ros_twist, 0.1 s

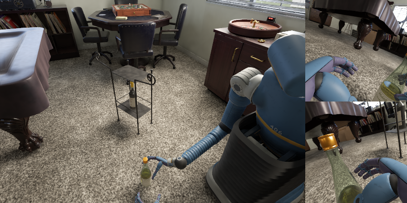R 652 -353 164, 88 6 -46, 13 -99 11, 112, tips 15 -22 141, 23 105 142, 6 105 142, -11 106 137. L 718 -192 167, -31 -86 -41, -92 39 -11, 116, tips 15 24 140, 23 -107 142, 6 -107 142, -10 -108 137. Camera 906 259 1270, -34 -73 -60, -91 42 0

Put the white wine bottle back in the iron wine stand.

right_twist: {linear: {x: 0.057, y: 0.011, z: -0.125}, angular: {x: -0.01, y: 0.09, z: -0.02}}
right_gripper: {position: 0.099}
right_thumb: {thumb_x: 0.000, thumb_y: 0.000, thumb_z: 0.000}
right_index: {index_x: 0.000, index_y: 0.000, index_z: 0.000}
right_middle: {middle_x: 0.000, middle_y: 0.000, middle_z: 0.000}
right_ring: {ring_x: 0.000, ring_y: 0.000, ring_z: 0.000}
left_twist: {linear: {x: 0.000, y: 0.001, z: 0.000}, angular: {x: 0.00, y: 0.00, z: 0.00}}
left_gripper: {position: 0.116}
left_thumb: {thumb_x: 0.000, thumb_y: 0.000, thumb_z: 0.000}
left_index: {index_x: 0.000, index_y: 0.000, index_z: 0.000}
left_middle: {middle_x: 0.000, middle_y: 0.000, middle_z: 0.000}
left_ring: {ring_x: 0.000, ring_y: 0.000, ring_z: 0.000}
